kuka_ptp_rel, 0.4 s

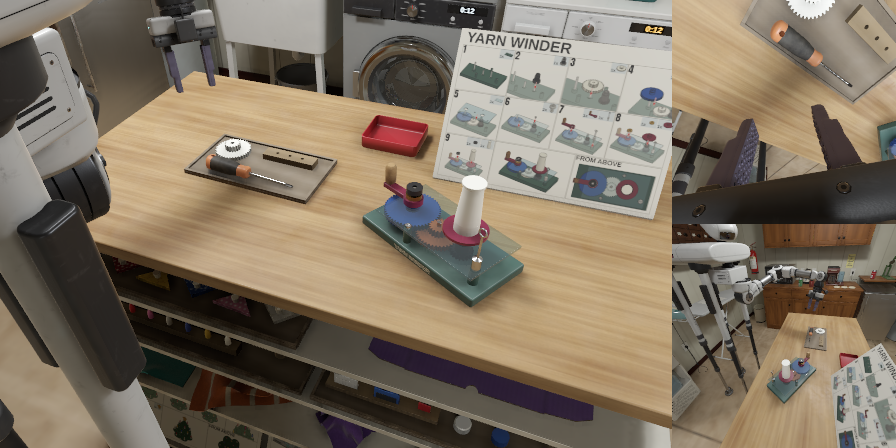R joints -68 107 92 92 58 93 -72, 706 150 1034, -19 -20 -96, 75 -67 -1, 50. Torso joints 671. Base. Camera -60 -451 1470, 71 29 -64, 37 -93 -1

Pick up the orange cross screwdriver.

PTP_REL {A1 -2.55, A2 -6.66, A3 7.48, A4 0.12, A5 3.75, A6 -14.62, A7 -24.43}
